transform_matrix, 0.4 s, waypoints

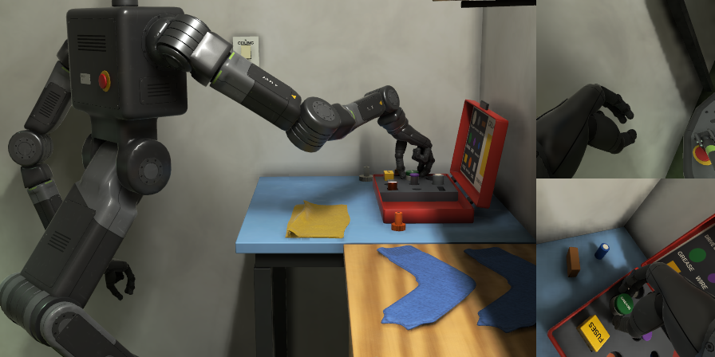R 631 -332 845, -1 0 -100, 95 -31 -1, 38, tips 14 20 125, 24 72 126, 6 73 125, -10 42 56, -22 41 51. L 72 254 488, 28 5 -96, -95 -16 -28, 16, tips 15 -31 124, 23 -62 125, 7 -63 125, -10 -40 66, -21 -39 59. Base. Camera -880 -1613 1274, 61 76 -22, 78 -63 -2
right matrix: 0.305 0.952 -0.011 0.631 0.952 -0.305 0.002 -0.332 -0.002 -0.011 -1.000 0.845; gripper: 0.038; thumb: 0.014 0.020 0.125; index: 0.024 0.072 0.126; middle: 0.006 0.073 0.125; ring: -0.010 0.042 0.056; little: -0.022 0.041 0.051
left matrix: 0.171 -0.946 0.276 0.072 -0.985 -0.164 0.048 0.254 0.000 -0.280 -0.960 0.488; gripper: 0.016; thumb: 0.015 -0.031 0.124; index: 0.023 -0.062 0.125; middle: 0.007 -0.063 0.125; ring: -0.010 -0.040 0.066; little: -0.021 -0.039 0.059
base: 0.000 0.000 0.000

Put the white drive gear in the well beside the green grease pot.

right matrix: 0.306 0.952 -0.010 0.631 0.952 -0.306 0.002 -0.332 -0.001 -0.010 -1.000 0.859; gripper: 0.029; thumb: 0.015 0.025 0.125; index: 0.024 0.069 0.126; middle: 0.007 0.069 0.126; ring: -0.010 0.041 0.066; little: -0.021 0.039 0.060
left gripper: 0.017; thumb: 0.015 -0.031 0.125; middle: 0.006 -0.063 0.126; ring: -0.010 -0.040 0.065; little: -0.022 -0.039 0.060
